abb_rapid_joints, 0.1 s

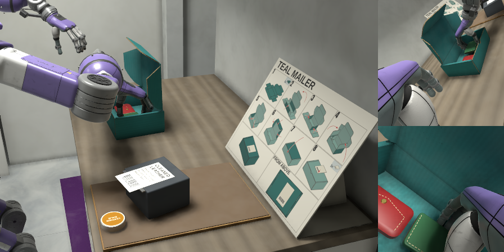R joints 97 44 -84 120 33 -84 83, 507 -108 36, 1 0 -100, 100 -8 1, 53, tips 15 8 124, 21 76 125, 4 76 125, -12 76 122. L joints 62 98 -38 117 130 -44 -52, 427 299 163, 12 -17 -98, -56 80 -21, 79, tips 15 0 124, 21 -94 125, 4 -94 125, -12 -95 121. Torso joints 377. Base. Camera 30 -1315 633, 44 78 -44, 87 -49 0
T_ROB_R: MoveAbsJ [96.9,43.7,-84.4,120.2,32.8,-83.6,82.7], vmax, fine, tool0;
T_ROB_R: g_MoveTo 52.9;
T_ROB_R: Set_thumb [15.1,7.9,124.1];
T_ROB_R: Set_index [21.2,75.6,125.1];
T_ROB_R: Set_middle [4.0,76.1,125.1];
T_ROB_R: Set_ring [-12.5,75.9,121.7];
T_ROB_L: MoveAbsJ [61.5,97.9,-37.6,116.7,130.0,-43.9,-51.5], vmax, fine, tool0;
T_ROB_L: g_MoveTo 79.1;
T_ROB_L: Set_thumb [15.3,0.3,124.4];
T_ROB_L: Set_index [21.3,-93.8,125.2];
T_ROB_L: Set_middle [4.1,-93.9,125.2];
T_ROB_L: Set_ring [-12.2,-94.5,121.4];
Set_torso [376.9];
Set_base [0.0,0.0,0.0];

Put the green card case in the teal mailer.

T_ROB_R: MoveAbsJ [94.8,44.0,-85.3,119.2,30.0,-81.6,83.4], vmax, fine, tool0;
T_ROB_R: g_MoveTo 38.5;
T_ROB_R: Set_thumb [16.1,27.7,122.3];
T_ROB_R: Set_index [20.9,64.7,123.2];
T_ROB_R: Set_middle [4.1,71.5,124.1];
T_ROB_R: Set_ring [-12.3,73.1,121.0];
T_ROB_L: MoveAbsJ [61.6,98.0,-37.6,116.7,130.0,-43.9,-51.5], vmax, fine, tool0;
T_ROB_L: g_MoveTo 79.7;
T_ROB_L: Set_thumb [15.3,0.1,124.4];
T_ROB_L: Set_index [21.0,-94.0,125.8];
T_ROB_L: Set_middle [4.1,-93.0,124.9];
T_ROB_L: Set_ring [-12.2,-94.7,121.4];
